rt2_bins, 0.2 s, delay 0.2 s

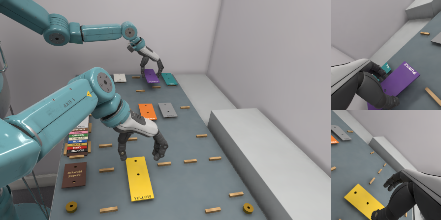R 498 -195 102, 0 0 -100, 100 0 0, 65, tips 15 7 124, 21 87 126, 4 87 125. L 637 376 67, 0 0 -100, -100 0 0, 52, tips 17 -15 125, 21 -82 126, 4 -82 126. Base. Camera 413 -629 512, 26 81 -52, 97 -24 10

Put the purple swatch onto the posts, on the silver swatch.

0 128 128 129 128 128 128 80 128 128 128 128 128 128 128 128 128 128 128 129 128 128 128 154 128 128 128 128 128 128 128 128 128 128 128 128
